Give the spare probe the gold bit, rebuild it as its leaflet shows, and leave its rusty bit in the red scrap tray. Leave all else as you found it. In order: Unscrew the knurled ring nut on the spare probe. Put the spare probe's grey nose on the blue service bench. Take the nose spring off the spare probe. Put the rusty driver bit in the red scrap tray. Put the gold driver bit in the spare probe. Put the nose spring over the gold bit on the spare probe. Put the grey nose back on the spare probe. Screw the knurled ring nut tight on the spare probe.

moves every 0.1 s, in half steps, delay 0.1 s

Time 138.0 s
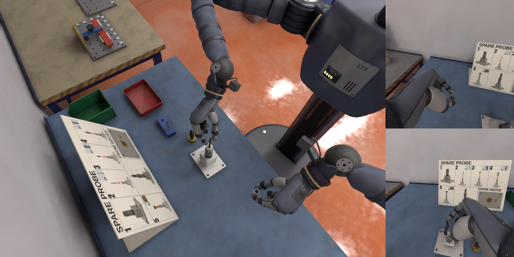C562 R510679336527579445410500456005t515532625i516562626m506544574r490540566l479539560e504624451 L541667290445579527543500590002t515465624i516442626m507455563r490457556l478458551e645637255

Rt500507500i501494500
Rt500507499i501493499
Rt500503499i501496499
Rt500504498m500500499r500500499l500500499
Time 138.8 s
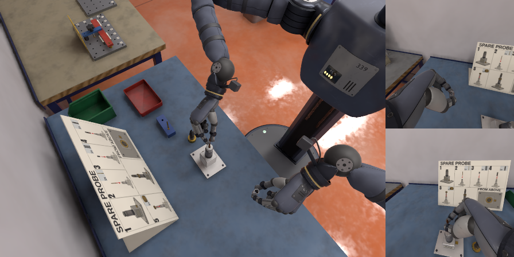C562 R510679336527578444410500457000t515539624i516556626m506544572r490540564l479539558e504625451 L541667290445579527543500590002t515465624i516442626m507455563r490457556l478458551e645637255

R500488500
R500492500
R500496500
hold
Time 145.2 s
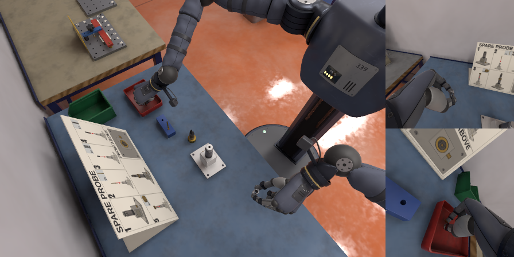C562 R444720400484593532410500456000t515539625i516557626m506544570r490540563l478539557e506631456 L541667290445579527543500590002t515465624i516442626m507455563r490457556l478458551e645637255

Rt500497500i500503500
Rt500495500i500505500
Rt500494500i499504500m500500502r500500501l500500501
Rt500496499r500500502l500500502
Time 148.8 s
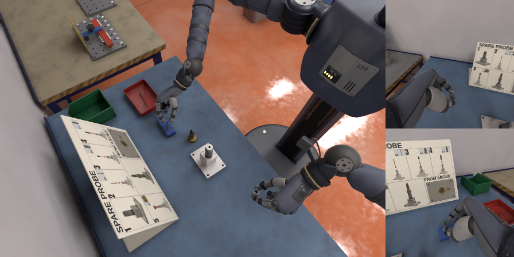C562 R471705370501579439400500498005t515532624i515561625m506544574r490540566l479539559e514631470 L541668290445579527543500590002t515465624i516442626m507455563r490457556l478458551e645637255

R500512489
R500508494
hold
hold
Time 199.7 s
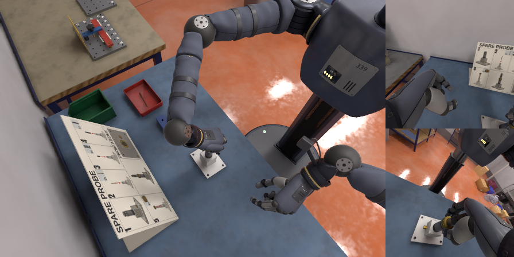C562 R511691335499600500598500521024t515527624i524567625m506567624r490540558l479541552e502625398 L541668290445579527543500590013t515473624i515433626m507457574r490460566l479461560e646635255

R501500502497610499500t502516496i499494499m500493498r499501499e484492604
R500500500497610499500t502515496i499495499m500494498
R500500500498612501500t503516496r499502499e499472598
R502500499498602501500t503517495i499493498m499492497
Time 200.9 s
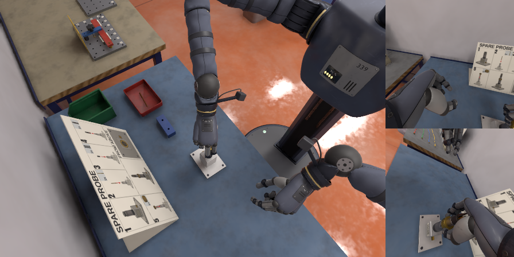C562 R511691336500600500496500400025t515527624i523567625m506567625r490543556l478541551e502606430 L541667290445579526543500590013t515473624i515433626m507457574r490460566l479461560e646635255

R501502497500570500500e488570503
R499500498500580500500e489572485
R499500498500594500500t505519495i499492498
R499502498500606500500
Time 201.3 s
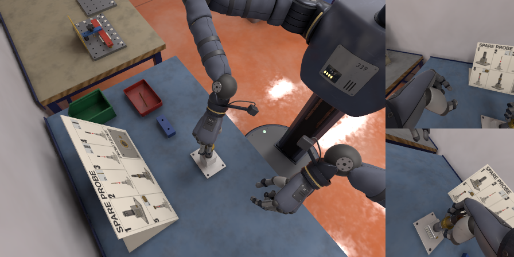C562 R511691336500600500445500416025t514527624i523567625m506567625r490543556l478541551e500618431 L541667291445579526543500590013t515473624i515433626m507457574r490460566l479461560e646635255

R499502498501612502500t504518495m500492497
R499502498503612501500i499493498e506504387
R499502498502612499500t503517495e516500385
R497502499502614499500e521504394
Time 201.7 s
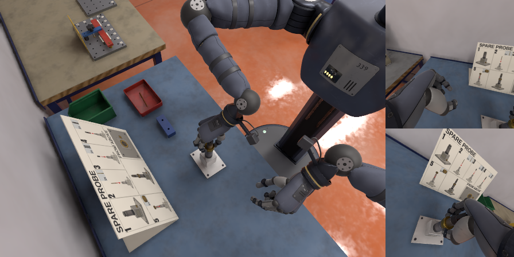C562 R511691335500600499404500472025t515527624i524567625m506567625r490543556l478541551e499622413 L541667290445579526543500590013t515473624i515433626m507457574r490460566l479461560e646635255

R499502498504612498500e527484402
R500502500504612498500t503519494e535454406
R498500501504612500500e538450418
R498500501504606498500t503515496i499494498m500494498e535460434
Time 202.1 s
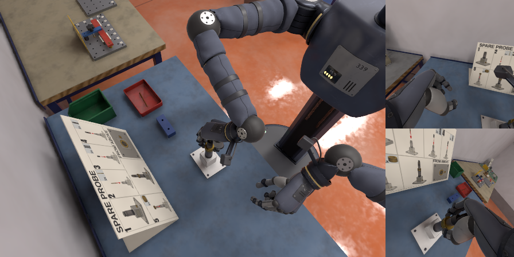C562 R511691335500600499414501551025t515527624i524567625m505567624r490543556l478541551e504617393 L541667290445579526543500590013t515473624i515433626m507457574r490460566l479461560e646635255

R498500501502568499500t501505499i500498500m500498500
Rt500499500i500501500m500501500
Rt500497500i500502500m500502500
R501500502501502497500t501497500i500503500m500503500
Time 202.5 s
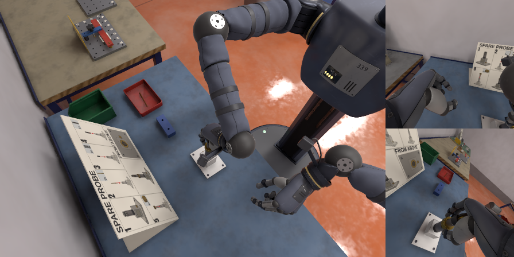C562 R511691335499600499450500586028t514525624i524568625m505568625r490543556l478541551e509612384 L541667290445579526543500590013t515473624i515433626m507457574r490460566l479461560e646635255

Rt501498500i500503500m500503500
hold
Rt500498500i500502500r500499502l500499502
R500500500500492500500m500501500r501497503l500499504e503492497
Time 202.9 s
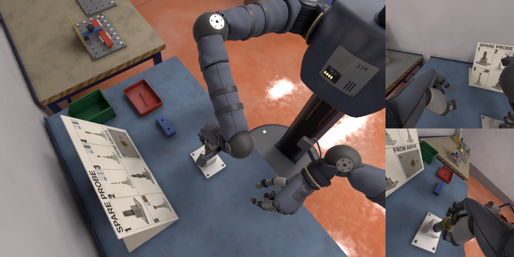C562 R511691335500600500450500587033t515523624i524571625m505571625r490543556l478541551e509613384 L541667290445579526543500590013t515473624i515433626m507457574r490460566l479461560e646635255

R500500500500454500500m501501500r500498506l500499503e499480509
R500500500500412500500i500501500r500499504l501499505
R501500502500394500500m501501500l501499504e488468544
R501498502500390500500r500500502l501499504
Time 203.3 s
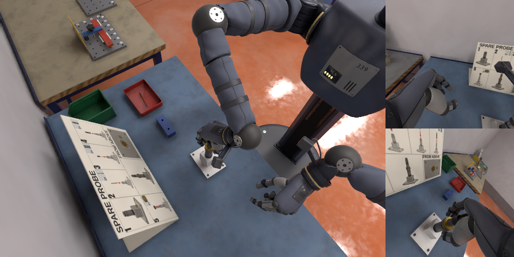C562 R511691335500600500418500557036t514521624i524572625m506572625r490540562l478540556e508609387 L541668290445579527543500590013t515473624i515433626m507457574r490460566l479461560e646635255

R501498502500390500500r500500502l500500502e482472568
R500500500500390500500r500500502
R502500499500390500500r500500502l500500501e474506599
R501500502498390501500r500500502
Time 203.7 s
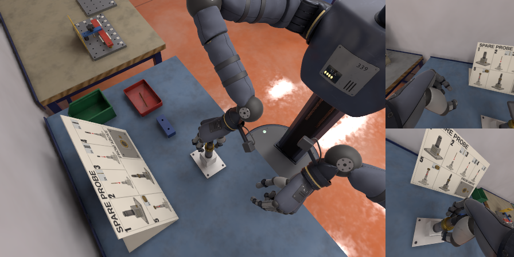C562 R511691335500600500401500489036t514521624i524573625m507573625r490540564l478539559e505603401 L541667290445579527543500590013t515473624i515433626m507457574r490460566l479461560e646635255

R499500503497390499500e480532621
R499500503499392498500
R498500501500408500500
R497498499498424501500
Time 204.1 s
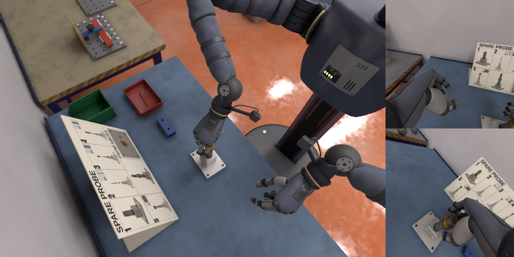C562 R511691336500600501448501415036t514521624i524573625m507573625r490540566l478539560e501608424 L541667291445579526543500590013t515473624i515433626m507457574r490460566l479461560e646635255

R499500498499430498500e510468513
R497500499499440498500
R496498500497450499500e506482493
R497498499500456500500e495518513
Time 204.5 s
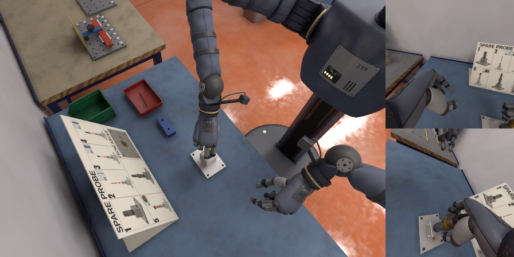C562 R511691335500600500494500400036t514521624i524573625m507573625r490540566l478539560e502602428 L541667290445579526543500590013t515473624i515433626m507457574r490460566l479461560e646635255

R498500501500456500500
R498500501500454500500
R498500501500446500500
R500500500500436500500
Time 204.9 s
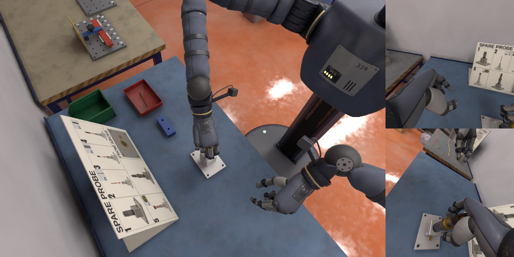C562 R511691335500600500527500404036t514521624i524573625m507573625r490540566l478539560e501609430 L541667290445579526543500590013t515473624i515433626m507457574r490460566l479461560e646635255

R502500499500428500500
R502500499500416500500e493540457
R500500500500400500500
R499500498500392500500e500524411
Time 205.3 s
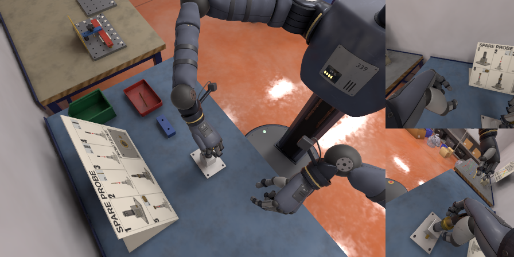C562 R511691336499600500575501434036t514521624i524573625m507573625r490540566l478539560e499621426 L541667290445579526543500590013t515473624i515433626m507457574r490460566l479461560e646635255

R501502497500390500500
R502500499500388500500e514506393
R500500500501388502500
R500500500502388504500e525498403
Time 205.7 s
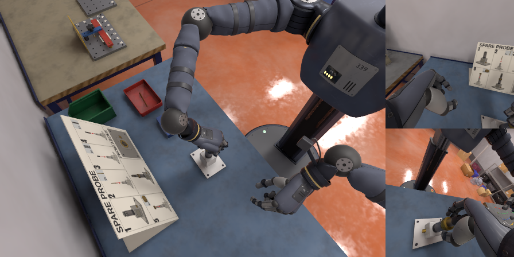C562 R511691335501600499599499511036t514521624i524573625m507573625r490540566l478539560e500625406 L541668290445579526543500590013t515473624i515433626m507457574r490460566l479461560e646635255

R500500500502388504500
R498500501502388504500e527490428
R498502501502390504500
R498500501502422504500e516482465
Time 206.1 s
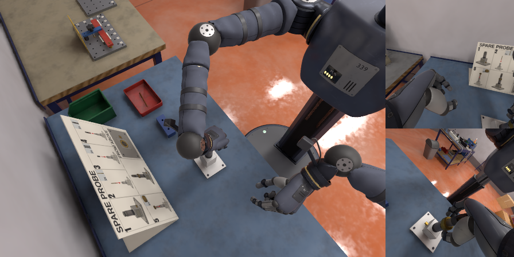C562 R511691335501600499560500580036t514521624i524573625m507573625r490540566l478539560e505624389 L541668290445579526543500590013t515473624i515433626m507457574r490460566l479461560e646635255

R497498499502466504500
hold
hold
hold
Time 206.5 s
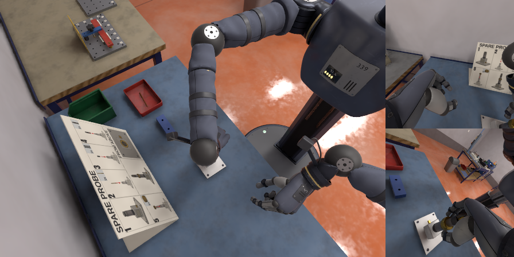C562 R511691335500600500538500593036t514521624i524573625m507573625r490540566l478539560e507622385 L541667290445579526543500590013t515473624i515433626m507457574r490460566l479461560e646635255

R500500500
Rt501504500i500496500m500496500
Rt501507500i500497500m500497500l501500499
R501500502t501500500i500499500m500500501l501500500
Rt500499500i500496500m500496500
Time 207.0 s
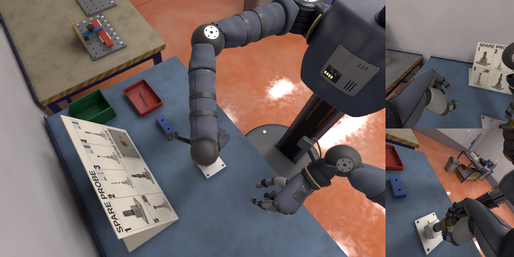C562 R511691335500600500538500593031t515524624i524570625m507570625r490540566l479539560e507622385 L541667290445579526543500590013t515473624i515433626m507457574r490460566l479461560e646635255

Rt500498500
Ri500496500m500495500
R500500500500498500500t501515497i499495499m499494498r500500499l500500499
Rt503530490i498488496m499488494r500500497l500500497
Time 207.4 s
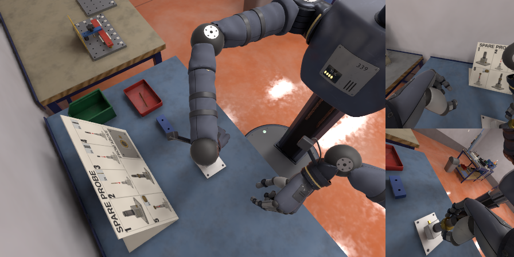C562 R511691336500600500538500593029t515523624i524567625m507567626r490540566l479539560e507622385 L541667290445579526543500590013t515473624i515433626m507457574r490460566l479461560e646635255

R499500498500514500500t504537485i498484494m499484492
R500500500500556500500t503532488i498485495m500485494r500500497l501500497
R501500502500592500500t503530489r500500497l501501498e483514537
R501500502499608498500t502527490l501501498
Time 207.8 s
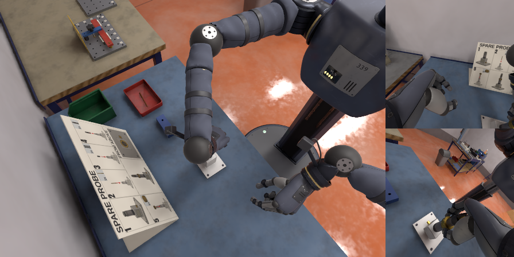C562 R511691335499600500553500585024t515527624i524566625m506567625r490540563l479539557e507623386 L541668290445579527543500590013t515473624i515433626m507457574r490460566l479461560e646635255

R500500500497610499500t502525492i498488497m499488496r500500497l500500498e474504573
R500500500498610501500t502521494i498491498m499490497l500500498
R502500499500612500500t502517495i499492498m499491497r500501497l500500498e477500596
R502500499499612498500t502514496i499493498m500492497l500501498e481494601 Le498498501
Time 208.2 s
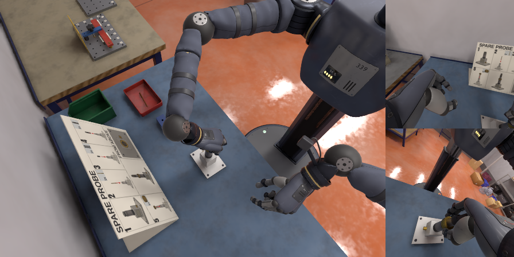C562 R511691335499600500600501509025t514527624i524566625m506567625r490540559l479540554e501625401 L541667290445579526543500590013t515473624i515433626m507457574r490460566l479461560e646635255

R500500500499610498500t502513497r500501498l500501498
R500500500498610501500r500501499e496480595
R500500500498606501500t503517496i498492498m500491497l500501499
R500500500498592501500t503519495r499501499e506460562
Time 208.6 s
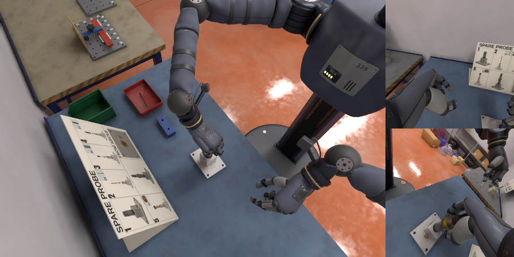C562 R511691335500600501581501441025t514526624i524566625m506567625r490541557l478541552e499622422 L541667290445579527543500590013t515473624i515433626m507457574r490460566l479461560e646635255

R498500501500578500500r499501499
R499500498500570500500t503518495r499501499
R499500498498560501500r500501499e511440500
R500500500498552501500e511444491
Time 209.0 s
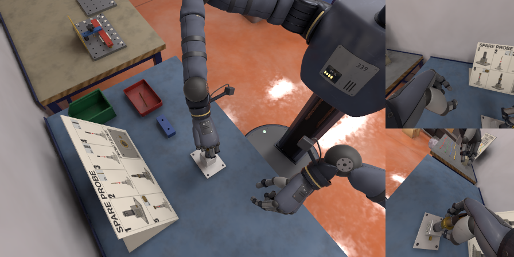C562 R511691335500600500526501404025t515526624i524566625m506567625r490542556l478542551e500613431 L541667290445579526543500590013t515473624i515433626m507457574r490460566l479461560e646635255

R500500500500550500500t502516496e507470495
R500500500502548499500e500502504
R503502501502554499500m499492497e493536509
R501502502500568500500i499493498e488566513
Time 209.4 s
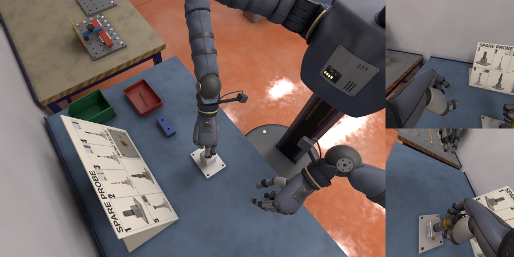C562 R511691335500600500495500400025t514526624i524566625m506567625r490543556l478542551e501606430 L541667290445579527543500590013t515473624i515433626m507457574r490460566l479461560e646635255

R500500500498578501500t504515496m500492497e488576498
R498500501498592501500
R500500500500604500500
R499500498500610500500
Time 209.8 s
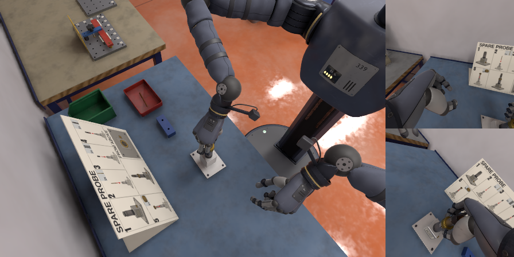C562 R511691335500600499435500424025t515526624i524567625m506567625r490543556l478542551e499619429 L541667290445579526543500590013t515473624i515433626m507457574r490460566l479461560e646635255

R499500498503612501500t502516496i498491498m500491497
R500500500503612501500e512502387
R500500500503612501500t502518495
R500500500502612499500e523490404
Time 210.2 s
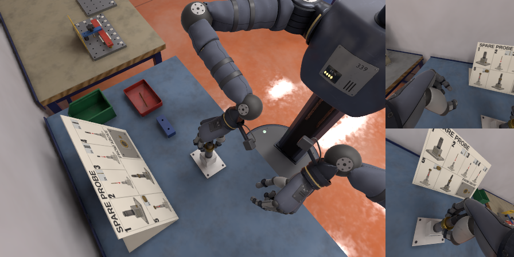C562 R511691335500600499401500486025t515526624i523566625m507567625r490543556l478542551e500622409 L541667290445579526543500590013t515473624i515433626m507457574r490460566l479461560e646635255

R503502501502612499500t503517496i499493498e531462407
R501502502502612499500e538444413
R501500502504612498500t503514497i499494498m499493498e538452428
R502500499502580499500t501506499i500497499m500497499e528470452
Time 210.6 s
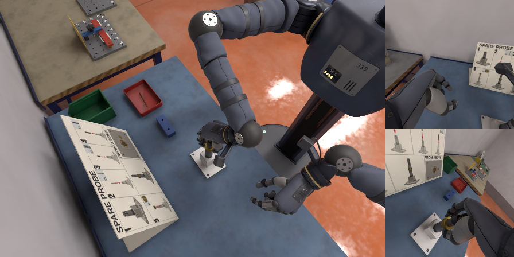C562 R511691335499600499429500571025t515526624i523566625m507567625r490543556l478542551e506616390 L541667290445579526543500590013t515473624i515433626m507457574r490460566l479461560e646635255

R502500499502536499500t499500500i499500500m500501500
Rt499498500i500501500m501501500
Rt500497500i499503500m500502500
Rt500496500i500504500m500504500
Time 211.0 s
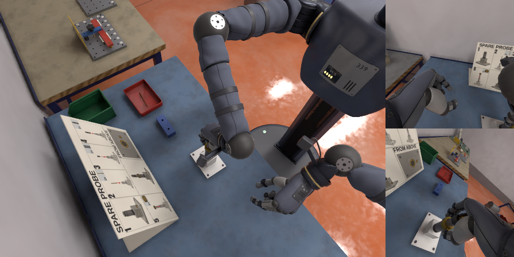C562 R511691335500600500450500587029t514524624i523568625m507568625r490543556l478542551e509612384 L541667290445579526543500590013t515473624i515433626m507457574r490460566l479461560e646635255

hold
Ri500503500r500499502l500499501
Rt501499500m500501500r500498506l500500503
Rt501500500r500499505l500499503
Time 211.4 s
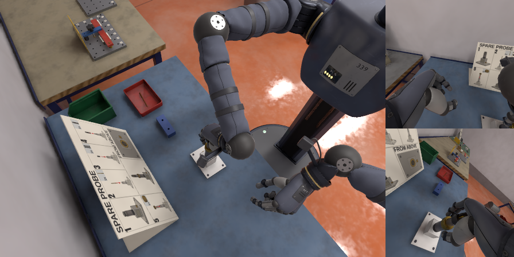C562 R511691335500600500450500587036t514521624i523572625m507572625r490542557l478541552e509612384 L541667290445579526543500590013t515473624i515433626m507457574r490460566l479461560e646635255

R500500500500498500500r500499503l501498506
R498500501500466500500r500500502
R498500501500424500500r500500502l500500503e492476527
R501498502500398500500r500500502l500500502
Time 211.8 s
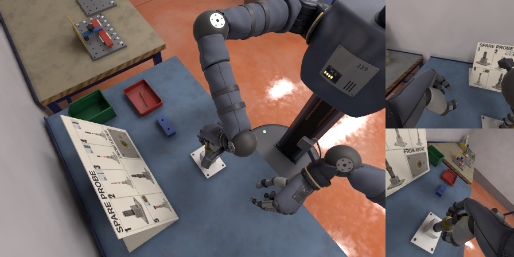C562 R511691335500600500436500576037t515521624i523572625m507572625r490541562l479539558e509612384 L541668290445579527543500590013t515473624i515433626m507457574r490460566l479461560e646635255

R501498502500390500500r500500502e485464554
R501498502500390500500r500500502
R500500500500390500500r500500502e482474577
R500500500499390498500r500500502e475498597
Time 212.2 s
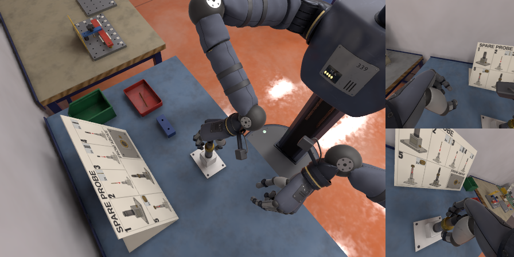C562 R511691335500600500400500505037t515521624i523572625m507573625r490541564l478539559e506605395 L541667290445579527543500590013t515473624i515433626m507457574r490460566l479461560e646635255

R501500502499390498500
R501500502498390501500e477536618
R499500503498390501500
R496500502499402498500
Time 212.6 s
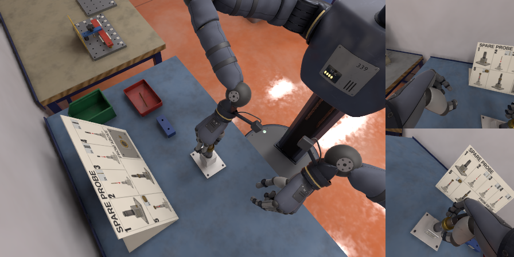C562 R511691335500600501429500430037t515521624i523572625m507573625r490541566l478539559e501607417 L541667290445579527543500590013t515473624i515433626m507457574r490460566l479461560e646635255

R497498499499418498500
R499500498499426498500e509468518
R497500499499436498500
R497498499498450501500e508474493
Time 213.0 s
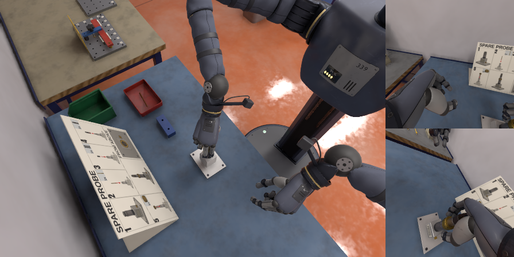C562 R511691336500600501483501401037t515521624i523572625m507573625r490541566l478539559e502605428 L541668290445579526543500590013t515473624i515433626m507457574r490460566l479461560e646635255

R497498499498456501500e498510505
R497500499500458500500
R496500502500456500500
R498502501500450500500
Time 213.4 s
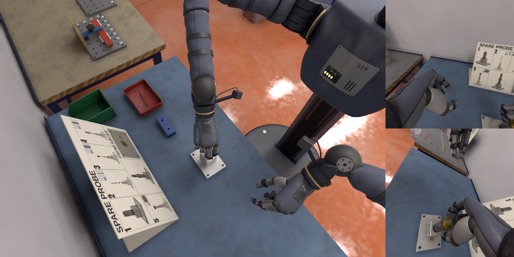C562 R511691335499600500516500401037t515521624i523572625m507573625r490541566l478539559e502605428 L541667290445579526543500590013t515473624i515433626m507457574r490460566l479461560e646635255

R500502500500438500500
R502500499500430500500
R500498500499420498500e493544466
R500500500500406500500
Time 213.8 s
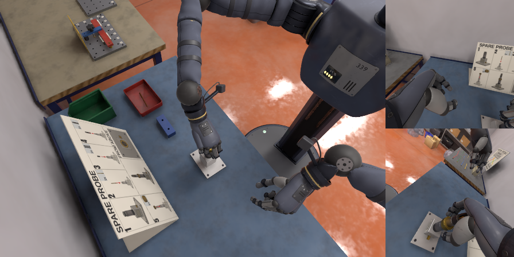C562 R511691335499600500559501419037t515521624i523572625m507573625r490541566l478539559e499618429 L541667290445579526543500590013t515473624i515433626m507457574r490460566l479461560e646635255

R502500499500394500500e499526418
R502502499500388500500
R499500498500388500500e512512398
R500500500503388501500
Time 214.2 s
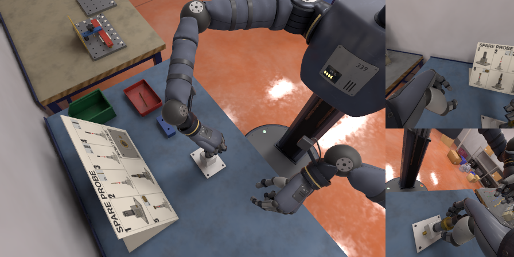C562 R511691335500600499599499484037t515521624i523572625m507573625r490541566l478539559e499624413 L541667290445579526543500590013t515473624i515433626m507457574r490460566l479461560e646635255

R500500500502388504500e524498401
R500502500502388504500
R500500500502390504500e527490424
R500500500502390504500
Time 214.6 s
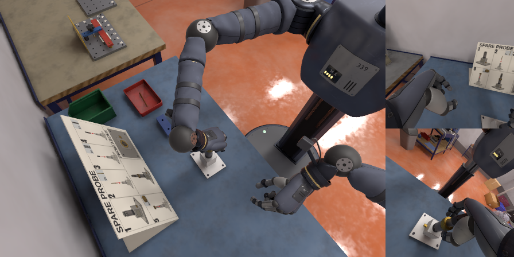C562 R511691335501600499579500562037t515521624i523572625m507573625r490541566l478539559e504625393 L541668290445579526543500590013t515473624i515433626m507457574r490460566l479461560e646635255

R498500501502408504500e519482457
R497498499502452504500
R496498500501486502500
hold
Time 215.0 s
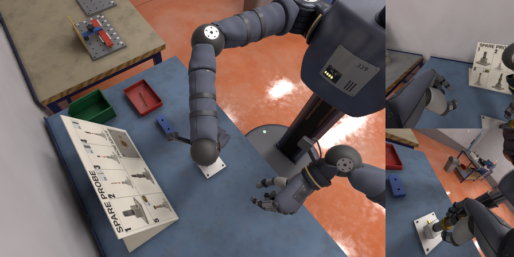C562 R511691335500600500538500593037t515521624i523572625m507573625r490541566l478539559e507622385 L541667290445579526543500590013t515473624i515433626m507457574r490460566l479461560e646635255

hold
Rt500502500i500499500m500499500
R500500500501500502500t501510498i500496499m500495498r500500499
Rt500503500i501497500m500496500r500499500
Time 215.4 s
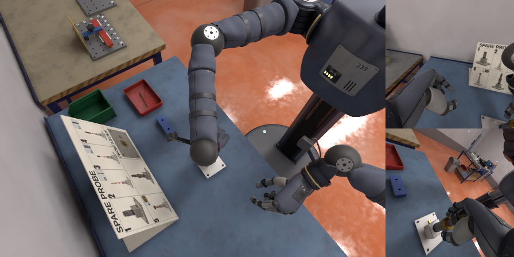C562 R511691335500600500537500593035t515522624i523572625m507572625r490541566l478539559e507622385 L541667290445579526543500590013t515473624i515433626m507457574r490460566l479461560e646635255

Rt500504500i501496500m500495500
R501500502t500498501i500497501m500500501r500500501
R501500502500508500500t500498500i500495500m500502500
R500500500498544501500t501511498i499496499m500495499r500500499
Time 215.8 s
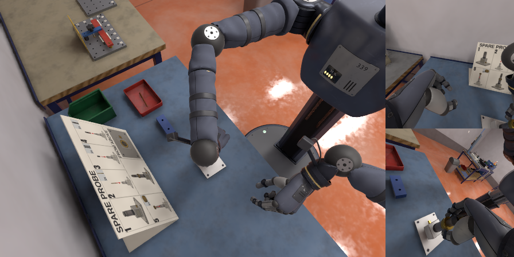C562 R511691335500600500538500593029t515524625i524568626m507569625r490540566l478539559e508622384 L541667290445579526543500590013t515473624i515433626m507457574r490460566l479461560e646635255

R500502500498582501500t502527492i498489496m499487495r500500497l501500498e484512530
R500502500500598500500t502526492i498489496
R501500502500602500500i498488496r500500497l501501497
R501500502497604499500t503526491i498487496m500488496r500500497e475504575 Le502500499
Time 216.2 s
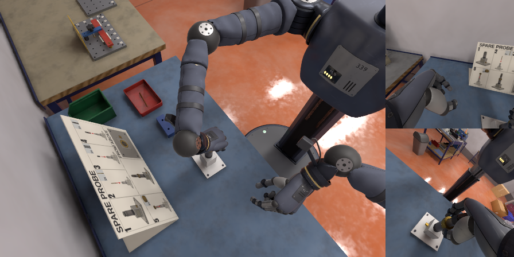C562 R511691335499600500583501556024t515527624i524566625m506567625r490540564l479539557e505624390 L541668290445579526543500590013t515473624i515433626m507457574r490460566l479461560e646635255

R501500502497604499500r500500497l501500498
R500500500500602500500t504528490i498486496m500487495r500500497l500500498e481494592
R500500500500602500500t504529488i498485495m500486494r500500497l500500498
R500500500498604501500t504528489i498486495l500500498e491484594
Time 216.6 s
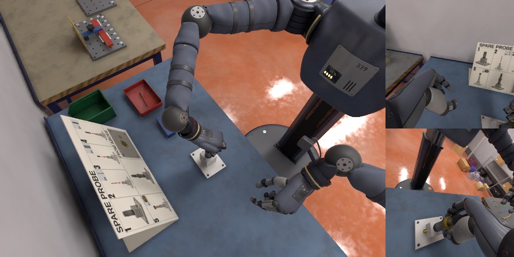C562 R511691335499600500600501491024t514527624i524566625m506567625r490540561l479540555e500625408 L541667290445579526543500590013t515473624i515433626m507457574r490460566l479461560e646635255

R500500500497604499500t504526491i498487496m499487495r500501497l500501498
R500500500497598499500t504525491l500501498e502472575
R500500500498592501500t504524492i498489497m499489496
R499500498500578500500t504522493r500501499l500501499
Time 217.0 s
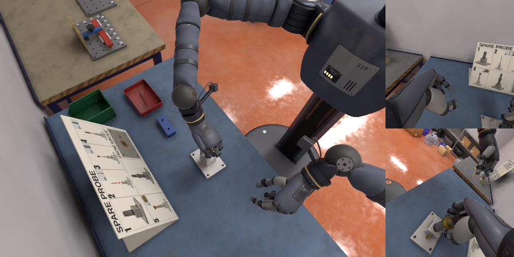C562 R511691336500600500566501425024t514527624i524566625m506567625r490541557l479541552e499620426 L541667290445579527543500590013t515473624i515433626m507457574r490460566l479461560e646635255

R499500498500560500500e508452514
R499500498498550501500t503521493i498489497m500490496r499502499
R500500500500548500500
R500500500500546500500e509458490
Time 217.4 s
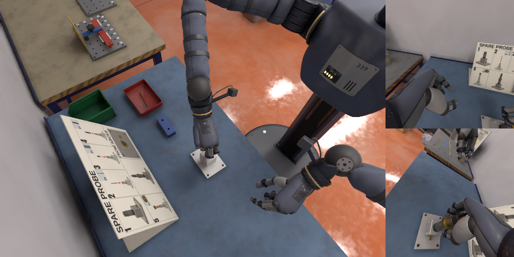C562 R511691335499600500524500403024t515527624i524566625m506566625r490542556l478542551e501610430 L541667290445579526543500590013t515473624i515433626m507457574r490460566l479461560e646635255

R502500499500546500500t502523493m500489496e503488497
R502500499500548500500t502524492i498488496e496522510
R500500500500548500500e491546515
R500500500500550500500e490554513
